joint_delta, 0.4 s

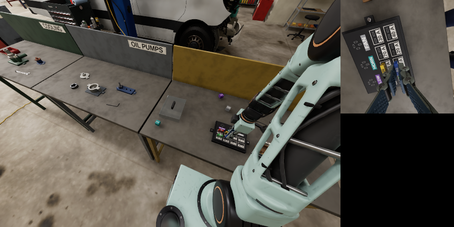R joints -13 22 -21 132 16 29 68, 377 -37 78, -1 0 -100, -100 -1 1, 8. Torso joints 431. Base. Camera -14 164 677, 53 23 -81, 40 -92 0

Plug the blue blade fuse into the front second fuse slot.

R506514509499510487493492 B500500500
